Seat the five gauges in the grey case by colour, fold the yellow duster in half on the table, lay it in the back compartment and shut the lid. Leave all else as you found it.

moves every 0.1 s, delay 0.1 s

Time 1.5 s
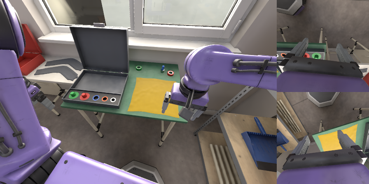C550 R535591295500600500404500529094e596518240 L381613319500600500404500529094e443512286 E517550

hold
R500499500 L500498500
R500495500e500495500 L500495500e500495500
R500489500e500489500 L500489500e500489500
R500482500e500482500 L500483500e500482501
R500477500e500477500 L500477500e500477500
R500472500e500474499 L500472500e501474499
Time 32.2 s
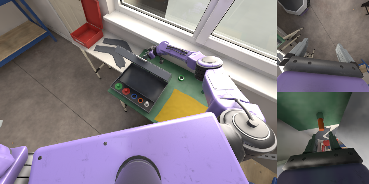C566 R512673406444573539443500418039e570597315 L351607257500600500402500480094e422506258 E489566

R500524499
R500515500
R500508500
hold
R500500500500500500461
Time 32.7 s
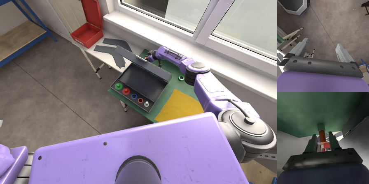C566 R512681406444573539443500418039e564602313 L351607257500600500402500480094e422506258 E489566

hold
hold
hold
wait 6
R500486500
R502472499
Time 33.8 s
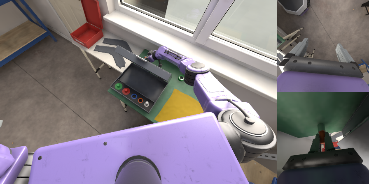C566 R512681406444573539443500418017e565601313 L351607257500600500402500480094e422506258 E489566

R510457493
R520453483500500500500e560460499
R533462471501500500500e568464488
R543475462501500501500
R549488456502499501500
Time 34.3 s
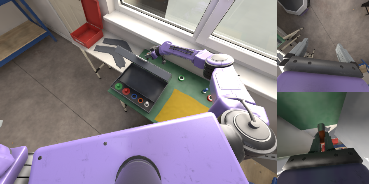C566 R519666400445573540442501418017e590586311 L351607257500600500402500480094e422506258 E489566

R552494455
R552496455502499501500
R552496455
R552496455502500501500
R552496455502500501500
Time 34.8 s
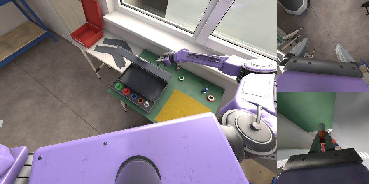C566 R541663381443571542442503418017e613580295 L351607257500600500402500480094e422506258 E489566

R552497455502500501500
R552497455502499501500
R552497455502499501500
R549498453502499501500
R538500448502499502500
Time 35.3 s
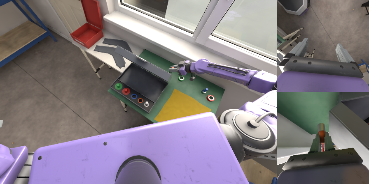C566 R563662362442569544442504418017e626576273 L351607257500600500402500480094e422506258 E489566

R523504442501500504500
R501508439499500506500
R481512440497500507500
R463512447497499506500
R452511453497499505500
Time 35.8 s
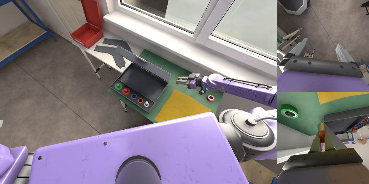C566 R567664337438565544442500419017e630571259 L351607258500600500402500480094e422506258 E489566

R445506462497499502500
R440503470498499499500
R437500477498499497500
R435498482499500496500
R434497484498500495500e487521538
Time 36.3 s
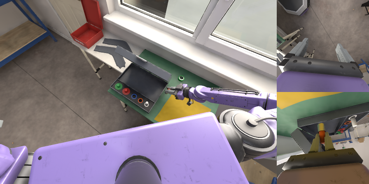C566 R540667322437566542443497418017e628575266 L351607257500600500402500480094e422506258 E489566

R434496485498500495500
R434497484498500496500
R435497485499500496500
R436501485499500496500
R442507487499500496500
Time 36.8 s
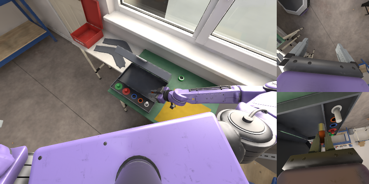C566 R514665316441571540443499418017e617587287 L351607257500600500402500480094e422506258 E489566

R458516491
R476522495e475524516
R491520497
R499513498500500500500
R501505499
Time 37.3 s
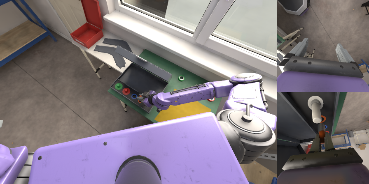C566 R500672313443573539443500418017e607597295 L352607257500600500402500480094e422506258 E489566

R501503500
hold
hold
hold
hold
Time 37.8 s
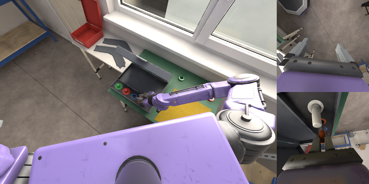C566 R500674313444573539443500418017e606597295 L351607257500600500402500480094e422506258 E489566

R501502500
R502505499
R502510499
R501512499
R500510500
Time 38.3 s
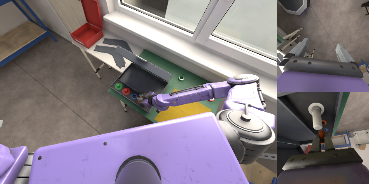C566 R500676313444573539443500418017e606598295 L351607257500600500402500480094e422506258 E489566

R500505500
hold
hold
R500503500
R500507500
R500508500
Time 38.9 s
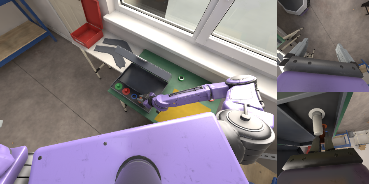C566 R500678313444573539443500418017e605599295 L351607257500600500402500480094e422506258 E489566

R500506500500500500517
R500503500
R500502500
hold
hold
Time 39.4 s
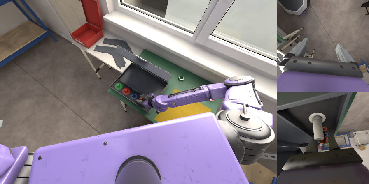C566 R500680313444573539443500418034e605600295 L351607257500600500402500480094e422506258 E489566

hold
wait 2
R500487500
R499473500e507488501
R493456502499502500500e506484504
R486450503498506499514
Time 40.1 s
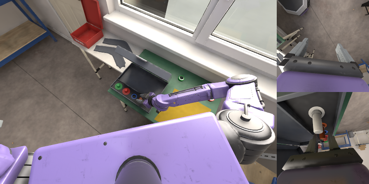C566 R500673313444573539442500418034e606597295 L351607257500600500402500480094e422506258 E489566

R476451506495512499500
R469458507492517499513
R463463509491520499500
R460466509490521498510e447501534
R459467509490522498500e441500531
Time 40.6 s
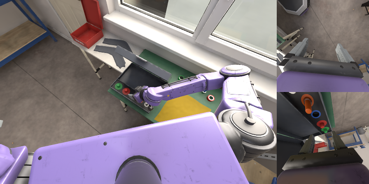C566 R487655317455578544425493435068e593594307 L351607257500600500402500480094e422506258 E489566

R458468508490522498510
R458467508491522499500
R459467509491521499514
R465468510491522499500
R472468512490522498500e454485510
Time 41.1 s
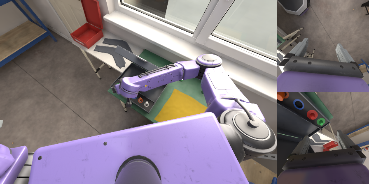C566 R469641321471585544408487464092e567591317 L352607257500600500402500480094e422506258 E489566

R484468513490522498500e466486506
R495468516490521498500
R510469518490521498500
R521470521490521498500
R531470522490521498500
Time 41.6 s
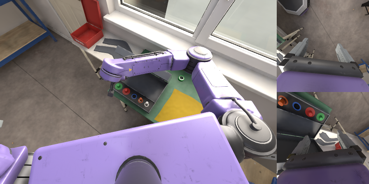C566 R469626328489593536401488500092e558584320 L352607257500600500402500480094e422506258 E489566

R536470523490521498500
R539470523490521498500
R541470522490522498500e524484500
R542471521489522498500e523484499
R543470520490522498500e523484498
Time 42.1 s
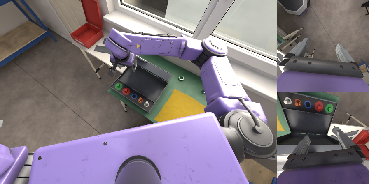C566 R485615337499597524405492530092e568576320 L351607257500600500402500480094e422506258 E489566

R543471520490521498500
R542472518491520498500
R534482514492516499500
R524493509494512499500
R512502504
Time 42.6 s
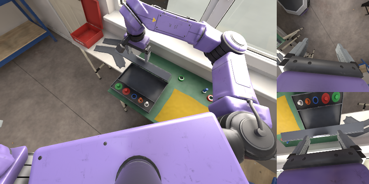C566 R500605344506599511417499555092e577570319 L351607257500600500402500480094e422506258 E489566

R505504502
R501504501
R500503500
hold
hold
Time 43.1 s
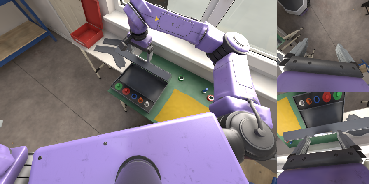C566 R502606344507599509418500557092e578570318 L351607257500600500402500480094e422506258 E489566

hold
R500509500
R499518499
R500525499
R500524499
R500516500
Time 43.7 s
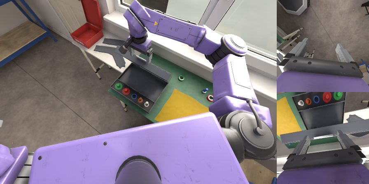C566 R502612344507599510418500557092e578574318 L351607257500600500402500480094e422506258 E489566

hold
hold
R500500500500500500472
hold
hold
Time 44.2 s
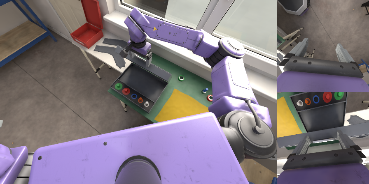C566 R502615344507599509418500557071e578575318 L351607257500600500402500480094e422506258 E489566

hold
hold
R500500500500500500492
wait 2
R507495510
R515490521501500500500e508495498
R526485537e512491497
R533483548e511489497
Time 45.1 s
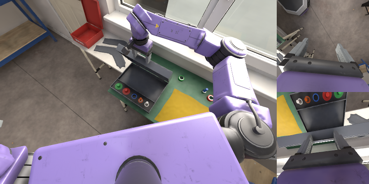C566 R507611352506599509418500557070e580574318 L352607258500600500402500480094e423506258 E489566

R538485555502500499500
R540489558
R540494558
R540498558502500499500
R540502558
